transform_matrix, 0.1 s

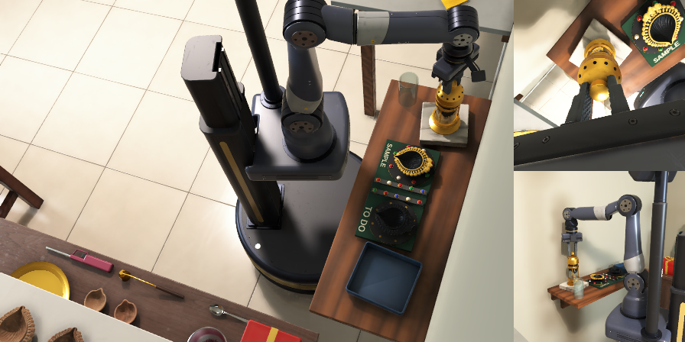R 446 2 208, 0 0 -100, -69 -73 0, 25. Camera 280 -880 1514, -21 43 -88, 98 9 -19
matrix: 0.727 -0.687 0.001 0.446 -0.687 -0.727 -0.002 0.002 0.002 0.001 -1.000 0.208; gripper: 0.025

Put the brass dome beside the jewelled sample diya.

matrix: 0.718 -0.696 0.002 0.442 -0.696 -0.718 -0.002 0.002 0.003 0.000 -1.000 0.226; gripper: 0.000
